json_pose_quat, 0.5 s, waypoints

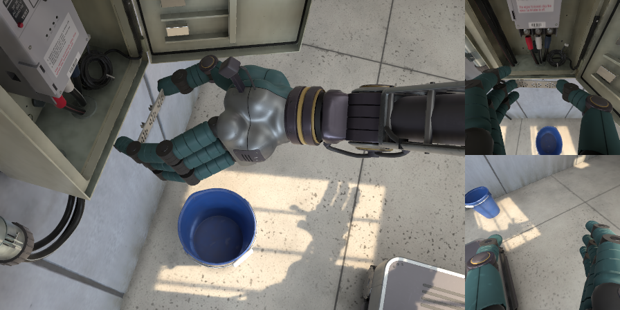R 615 -64 501, 29 76 -58, 89 -44 -13, 202, tips 0 -119 232, 37 116 235, 0 116 235, -37 116 235. L 210 925 1162, -2 92 -39, 100 0 -4, 97, tips 0 49 231, 37 -88 235, 0 -77 236, -37 -77 235. Camera -97 719 1822, 37 10 -92, 28 -96 1
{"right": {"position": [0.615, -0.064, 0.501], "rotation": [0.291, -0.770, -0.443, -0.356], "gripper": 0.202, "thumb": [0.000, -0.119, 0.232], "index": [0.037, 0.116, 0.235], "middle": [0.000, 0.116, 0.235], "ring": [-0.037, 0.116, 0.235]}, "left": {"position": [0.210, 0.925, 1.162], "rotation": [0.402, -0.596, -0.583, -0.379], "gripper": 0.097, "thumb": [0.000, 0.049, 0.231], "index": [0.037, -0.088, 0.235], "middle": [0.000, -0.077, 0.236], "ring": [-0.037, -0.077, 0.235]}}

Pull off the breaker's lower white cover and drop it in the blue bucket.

{"right": {"position": [0.616, -0.063, 0.501]}, "left": {"position": [0.214, 0.893, 0.960], "rotation": [0.366, -0.637, -0.580, -0.352], "gripper": 0.083, "thumb": [0.000, 0.027, 0.226], "middle": [0.000, -0.047, 0.234], "ring": [-0.037, -0.078, 0.235]}}
